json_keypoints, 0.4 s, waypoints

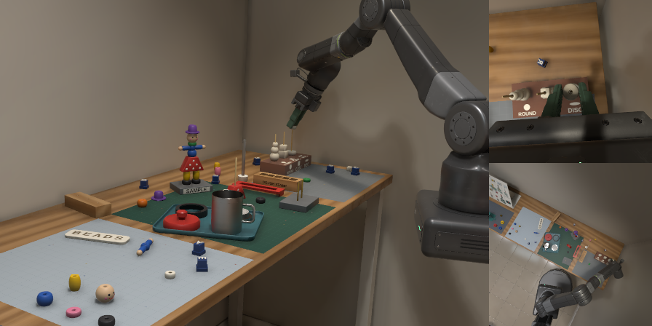R 548 -596 142, 45 -15 -88, -32 -95 0, 25. Base. Camera 310 1356 458, 19 -95 -23, -98 -21 4
{"arm": {"points": [495.0, -578.2, 247.9, 555.7, -574.7, 142.0, 541.1, -617.6, 142.0]}, "base": [0.0, 0.0, 0.000]}

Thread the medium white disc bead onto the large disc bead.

{"arm": {"points": [495.1, -579.2, 229.1, 555.3, -577.4, 123.2, 541.8, -617.0, 123.2]}}
